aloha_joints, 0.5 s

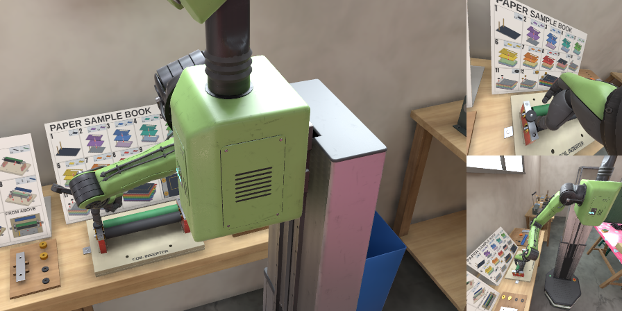R joints -19 37 107 -106 137, 273 -465 121, 15 -15 -98, -59 -80 4, 19, tips 15 23 124, 16 71 126, 7 44 74, -10 40 66. Torso joints 899. Base. Camera 252 632 1052, -24 -78 -58, -95 31 -1
[-0.329, 0.650, 1.864, -1.843, 2.394, 0.20, 0.015, 0.023, 0.124, 0.016, 0.071, 0.126, 0.007, 0.044, 0.074, -0.010, 0.040, 0.066, 0.899, 0.000, 0.000, 0.000]

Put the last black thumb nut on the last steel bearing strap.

[-0.335, 0.653, 1.868, -1.841, 2.398, 0.21, 0.015, 0.023, 0.124, 0.015, 0.070, 0.125, 0.007, 0.044, 0.074, -0.010, 0.041, 0.066, 0.899, -0.121, 0.000, 0.000]
